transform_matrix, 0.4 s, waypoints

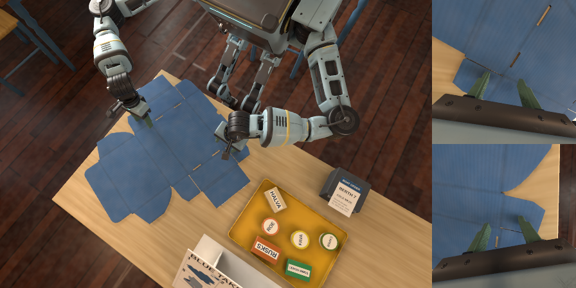R 594 -141 23, 12 18 -98, 3 -98 -17, 60. L 501 189 22, 7 -17 -98, -1 -98 17, 60. Base. Camera 776 349 946, -26 -20 -94, -54 84 -2
right matrix: 0.992 0.030 0.120 0.594 0.008 -0.984 0.177 -0.141 0.123 -0.175 -0.977 0.023; gripper: 0.060
left matrix: 0.998 -0.006 0.068 0.501 0.006 -0.985 -0.174 0.189 0.068 0.174 -0.982 0.022; gripper: 0.060
base: 0.000 0.000 0.000

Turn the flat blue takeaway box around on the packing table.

right matrix: 0.979 0.043 0.198 0.635 0.004 -0.982 0.190 -0.138 0.202 -0.186 -0.962 0.020
left matrix: 0.998 -0.001 0.059 0.463 0.010 -0.983 -0.184 0.163 0.058 0.184 -0.981 0.018
